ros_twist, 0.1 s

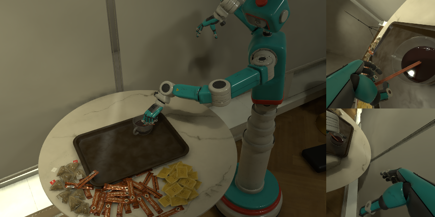R 296 55 340, 0 0 -100, 100 0 0, 63, tips 10 -8 81, 14 69 82, 3 70 83, -8 70 80, -19 69 68. L 458 372 85, 1 13 -99, -65 -75 -11, 9, tips 11 -17 72, 11 -45 73, 4 -28 49, -6 -27 42, -14 -26 38. Camera 114 1405 1026, 21 -75 -62, -97 -26 -1

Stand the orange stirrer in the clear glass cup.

right_twist: {linear: {x: 0.000, y: 0.000, z: 0.000}, angular: {x: 0.00, y: 0.00, z: 0.00}}
right_gripper: {position: 0.063}
right_thumb: {thumb_x: 0.000, thumb_y: 0.000, thumb_z: 0.000}
right_index: {index_x: 0.000, index_y: 0.000, index_z: 0.000}
right_middle: {middle_x: 0.000, middle_y: 0.000, middle_z: 0.000}
right_ring: {ring_x: 0.000, ring_y: 0.000, ring_z: 0.000}
right_little: {little_x: 0.000, little_y: 0.000, little_z: 0.000}
left_twist: {linear: {x: -0.018, y: -0.010, z: 0.116}, angular: {x: 0.00, y: 0.00, z: 0.00}}
left_gripper: {position: 0.009}
left_thumb: {thumb_x: 0.000, thumb_y: 0.000, thumb_z: 0.000}
left_index: {index_x: 0.000, index_y: 0.000, index_z: 0.000}
left_middle: {middle_x: 0.000, middle_y: 0.000, middle_z: 0.000}
left_ring: {ring_x: 0.000, ring_y: 0.000, ring_z: 0.000}
left_little: {little_x: 0.000, little_y: 0.000, little_z: 0.000}
